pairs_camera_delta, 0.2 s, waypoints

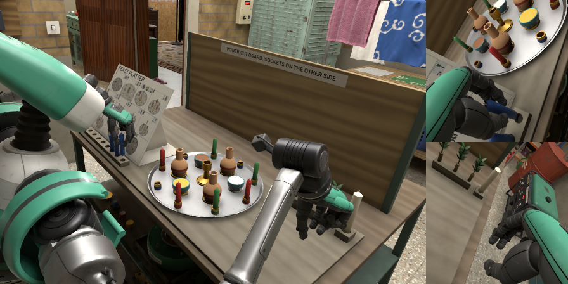R 190 170 614, -8 89 44, 83 -19 53, 23, tips 15 28 124, 24 66 125, 6 66 125, -10 40 66, -22 39 59. L -318 -1 1102, -8 89 45, -100 -6 -5, 7, tips 16 -35 124, 24 -58 125, 6 -56 125, -10 -40 62, -21 -40 56. Base. Camera 620, 7 -89 -45

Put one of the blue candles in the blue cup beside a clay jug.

R: position x=+0 y=+0 z=+0 grip=-1 thumb thumb_x=+0 thumb_y=+0 thumb_z=+0 index index_x=+0 index_y=+0 index_z=+0 middle middle_x=+0 middle_y=+0 middle_z=+0 ring ring_x=+0 ring_y=-1 ring_z=+0 little little_x=+0 little_y=+0 little_z=+0 | L: position x=+12 y=-26 z=-13 rotation rx=+0.5 ry=+0.6 rz=+0.0 grip=-7 thumb thumb_x=+1 thumb_y=-11 thumb_z=-4 index index_x=-1 index_y=+7 index_z=-2 middle middle_x=+0 middle_y=+6 middle_z=-3 ring ring_x=+0 ring_y=+0 ring_z=-3 little little_x=+0 little_y=+0 little_z=-2 | base forward=+0 left=+0 turn_left=+0.0
